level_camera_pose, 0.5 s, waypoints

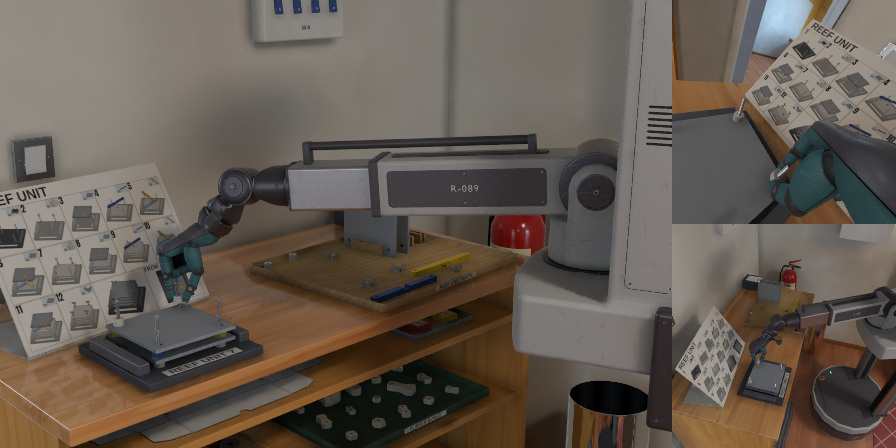R -290 545 1584, -5 99 -15, -96 0 29, 0, tips 15 34 122, 16 60 122, 7 33 70, -8 29 64, -17 31 56. Base. Camera 627, 0 25 97, 100 1 0
R428636646495599485404500529000t500500500i500500500m500500500r500500500l500500500 B500500500

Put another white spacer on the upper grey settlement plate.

R427639646495599485404500529000t501512496i501491498m500500501r500500498l501500501
